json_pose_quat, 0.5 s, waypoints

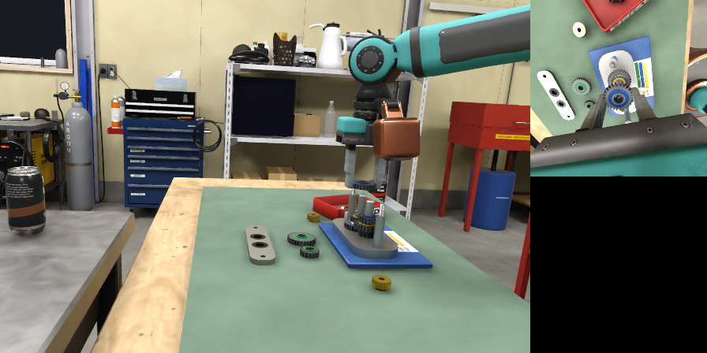R 435 -546 936, 0 0 -100, -94 34 0, 45. Camera 951 54 1098, -44 -87 -21, -90 44 5
{"arm": {"position": [0.435, -0.546, 0.936], "rotation": [0.001, -0.575, 0.818, -0.002], "gripper": 0.045}}

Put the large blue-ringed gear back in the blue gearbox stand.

{"arm": {"position": [0.434, -0.545, 0.927], "gripper": 0.035}}
